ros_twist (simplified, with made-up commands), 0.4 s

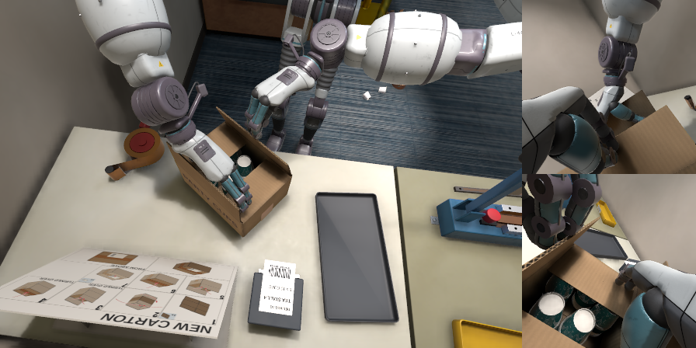R 764 -79 124, 1 1 -100, 42 91 1, 119, tips 21 -35 140, 30 150 140, 6 152 139. L 637 -26 214, 45 -21 -87, -79 36 -50, 0, tips 21 -51 153, 30 -65 154, 6 -64 153. Base. Camera 1032 104 784, -44 -12 -89, -33 95 3

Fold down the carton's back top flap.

right_twist: {linear: {x: 0.000, y: 0.000, z: 0.000}, angular: {x: 0.00, y: 0.00, z: 0.00}}
right_gripper: {position: 0.119}
right_thumb: {thumb_x: -0.002, thumb_y: 0.004, thumb_z: -0.001}
right_index: {index_x: 0.000, index_y: 0.000, index_z: 0.000}
right_middle: {middle_x: -0.002, middle_y: -0.005, middle_z: 0.005}
left_twist: {linear: {x: 0.067, y: -0.030, z: -0.072}, angular: {x: -0.03, y: -0.04, z: 0.00}}
left_gripper: {position: 0.000}
left_thumb: {thumb_x: 0.000, thumb_y: 0.000, thumb_z: 0.000}
left_index: {index_x: 0.000, index_y: 0.000, index_z: 0.000}
left_middle: {middle_x: 0.000, middle_y: 0.000, middle_z: 0.000}
cmd_vel: {linear: {x: 0.000, y: 0.000}, angular: {z: 0.000}}
